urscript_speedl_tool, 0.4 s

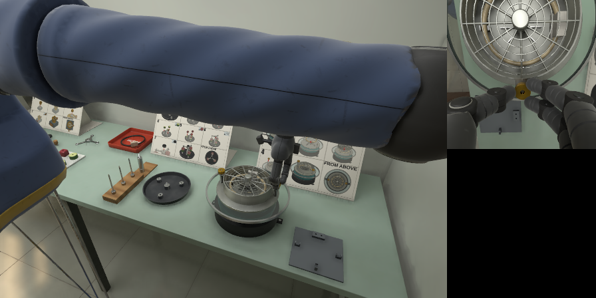R 185 537 669, -1 100 0, 44 1 90, 13, tips 0 -20 176, 15 16 178, -15 15 177. Base. Camera 725, 0 53 85, 100 0 0

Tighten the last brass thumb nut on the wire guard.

speedl(in_tool([0.004, 0.000, 0.001, 0.00, 0.01, 1.46]), a=5)
rq_move(255)
set_thumb([0.000, 0.000, 0.000])
set_index([0.000, -0.002, -0.002])
set_middle([0.000, 0.004, 0.001])
set_base([0.000, 0.000, 0.000])
